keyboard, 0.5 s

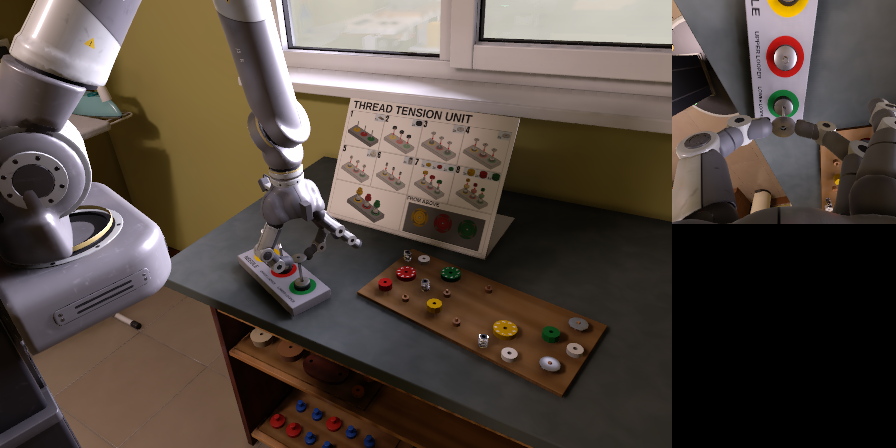R -121 560 805, 0 100 0, 82 0 57, 26, tips 0 -27 158, 30 110 167, 0 23 160, -30 117 164. Camera 1406, -5 51 86, 100 9 0

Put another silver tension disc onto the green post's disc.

> f39 s1 x15
